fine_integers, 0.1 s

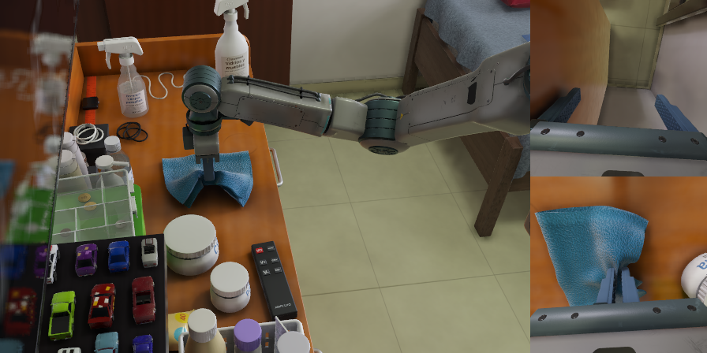R 562 -566 852, 0 0 -100, 2 100 0, 8. L 599 239 817, 0 0 -100, 0 100 0, 110. Camera 577 367 1697, -10 -73 -68, -99 14 1
56176,-56578,85158,-303,-31380,-26,848,59937,23949,81673,2,-31397,-34,11000

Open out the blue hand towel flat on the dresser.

56184,-56247,84169,-317,-31385,-6,488,59952,23929,81667,1,-31406,-16,11000
